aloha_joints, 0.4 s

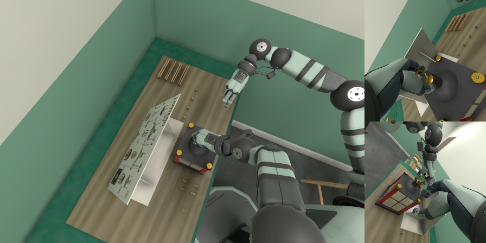R joints 112 23 48 55 -13 -83 -89, 556 -92 290, -11 29 -95, -34 89 31, 40, tips 12 13 104, 20 65 105, 5 65 105, -8 34 55. L joints 145 -4 47 116 58 -4 40, 480 67 237, 6 3 -100, -92 -39 -7, 22, tips 12 -21 105, 20 -57 105, 5 -56 106, -8 -34 55. Torso joints 726. Base. Camera 388 274 880, 28 -27 -92, -53 -85 8
[2.539, -0.073, 0.829, 2.022, 1.006, -0.072, 0.695, 0.28, 0.012, -0.021, 0.105, 0.020, -0.057, 0.105, 0.005, -0.056, 0.106, -0.008, -0.034, 0.055, 1.956, 0.407, 0.839, 0.963, -0.220, -1.449, -1.548, 0.49, 0.012, 0.013, 0.104, 0.020, 0.065, 0.105, 0.005, 0.065, 0.105, -0.008, 0.034, 0.055, 0.726, 0.000, 0.000, 0.000]

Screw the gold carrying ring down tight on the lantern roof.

[2.533, 0.343, 0.686, 2.159, 0.484, 0.161, -0.322, 0.06, 0.013, -0.031, 0.102, 0.019, -0.051, 0.104, 0.005, -0.051, 0.103, -0.008, -0.034, 0.053, 1.955, 0.407, 0.839, 0.962, -0.220, -1.450, -1.548, 0.49, 0.012, 0.013, 0.104, 0.020, 0.065, 0.105, 0.005, 0.065, 0.105, -0.009, 0.034, 0.055, 0.726, 0.000, 0.000, 0.000]
